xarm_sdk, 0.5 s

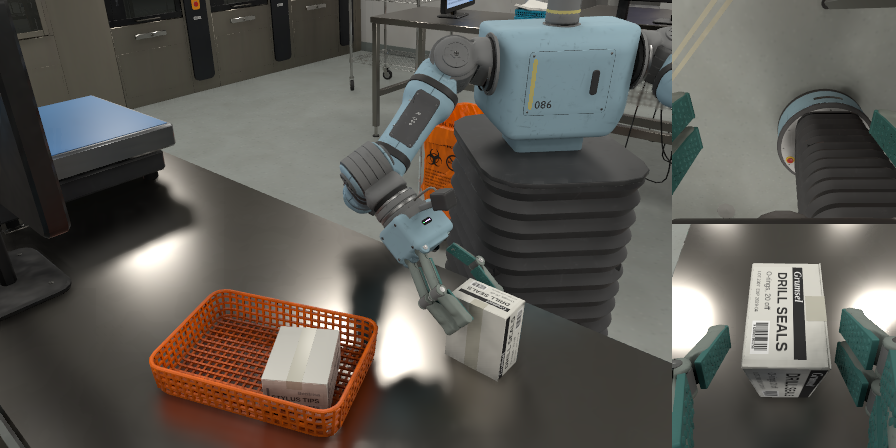R 545 -274 82, 56 56 -61, 71 -70 0, 80. L 552 212 1, 0 0 -100, 0 -100 0, 120. Camera 1148 -455 529, -88 1 -47, 3 100 -3
right.set_servo_cartesian([544.9, -273.7, 82.0, 179.6, -52.5, 45.5])
right.set_gripper_position(566)
left.set_servo_cartesian([551.9, 211.8, 0.6, -180.0, 0.0, 0.0])
left.set_gripper_position(850)

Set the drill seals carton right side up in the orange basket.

right.set_servo_cartesian([544.6, -273.8, 79.5, 179.8, -52.6, 45.3])
right.set_gripper_position(289)
left.set_servo_cartesian([551.9, 211.9, 0.5, -180.0, 0.0, -0.1])
